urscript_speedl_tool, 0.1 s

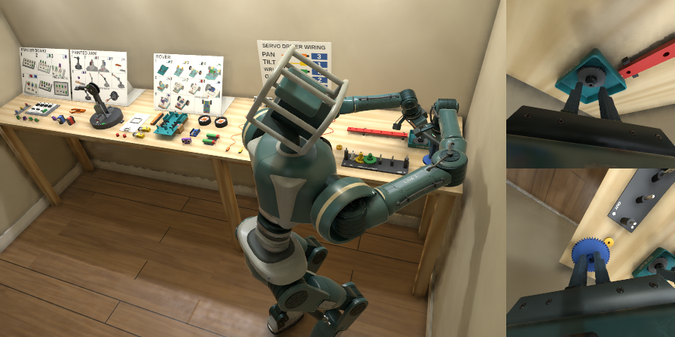R 531 956 1051, -1 100 -1, -40 1 92, 14. L 562 1016 1269, 40 91 10, -24 -1 97, 30. Base. Camera 1067, -9 66 75, 99 14 0

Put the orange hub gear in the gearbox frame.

speedl(in_tool([0.000, 0.000, 0.000, 0.00, 0.00, 0.00]), a=5) # right
rq_move(238) # right
speedl(in_tool([0.104, 0.066, -0.110, -0.01, 0.08, 0.01]), a=5) # left
rq_move(185) # left
set_base([0.000, 0.000, 0.00])
